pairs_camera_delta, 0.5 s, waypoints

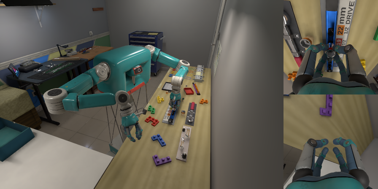R -31 216 759, 30 94 14, -41 26 -88, 22, tips 0 -18 123, 17 0 123, 0 17 123, -18 0 123. L 251 90 1164, 3 85 52, -90 24 -36, 20, tips 0 15 122, 16 0 122, 0 -18 122, -16 0 122. Base. Camera 745, -2 -85 -52

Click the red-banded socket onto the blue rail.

R: position x=+0 y=+0 z=+0 grip=+1 thumb thumb_x=+0 thumb_y=+0 thumb_z=+0 index index_x=+0 index_y=+0 index_z=+0 middle middle_x=+0 middle_y=+0 middle_z=+0 ring ring_x=+0 ring_y=+0 ring_z=+0 | L: position x=+0 y=+1 z=+1 rotation rx=+0.0 ry=+0.4 rz=+0.4 grip=+5 thumb thumb_x=+0 thumb_y=+3 thumb_z=+0 index index_x=+3 index_y=+0 index_z=+0 middle middle_x=+0 middle_y=-3 middle_z=+0 ring ring_x=-3 ring_y=+0 ring_z=+0
